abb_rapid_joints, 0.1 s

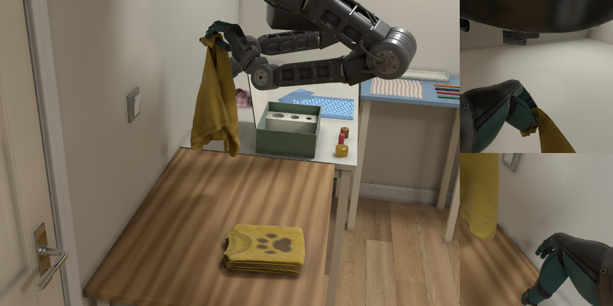R joints -47 16 -9 131 1 -46 5, 258 -191 231, -1 0 -100, 97 25 -1, 80, tips 15 -1 124, 21 94 125, 4 94 125, -12 95 122. L joints -67 12 -19 141 153 -43 -166, 230 48 529, 83 -53 -18, -15 10 -98, 0, tips 10 -46 120, 17 -59 125, 3 -61 125, -12 -55 122. Torso joints 666. Base. Camera -72 1683 965, 14 -89 -44, -99 -16 2
T_ROB_R: MoveAbsJ [-46.6,16.1,-9.5,131.3,1.1,-46.3,4.5], vmax, fine, tool0;
T_ROB_R: g_MoveTo 79.8;
T_ROB_R: Set_thumb [14.9,-0.7,124.0];
T_ROB_R: Set_index [20.8,94.4,125.4];
T_ROB_R: Set_middle [4.1,94.0,125.2];
T_ROB_R: Set_ring [-12.2,95.1,121.5];
T_ROB_L: MoveAbsJ [-66.8,12.0,-19.4,140.5,153.3,-43.3,-165.8], vmax, fine, tool0;
T_ROB_L: g_MoveTo 0.0;
T_ROB_L: Set_thumb [9.9,-46.2,120.3];
T_ROB_L: Set_index [16.6,-58.9,124.6];
T_ROB_L: Set_middle [3.1,-61.3,125.3];
T_ROB_L: Set_ring [-12.3,-55.0,122.0];
Set_torso [665.6];
Set_base [0.0,0.0,0.0];

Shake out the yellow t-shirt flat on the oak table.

T_ROB_R: g_MoveTo 80.4;
T_ROB_R: Set_thumb [15.0,-1.0,124.0];
T_ROB_R: Set_index [20.7,94.1,125.2];
T_ROB_R: Set_middle [4.1,93.4,125.2];
T_ROB_R: Set_ring [-12.2,95.3,121.6];
T_ROB_L: Set_thumb [20.1,-72.0,105.9];
T_ROB_L: Set_index [19.5,-38.2,115.4];
T_ROB_L: Set_middle [4.1,-50.5,120.4];
T_ROB_L: Set_ring [-12.2,-55.0,121.9];
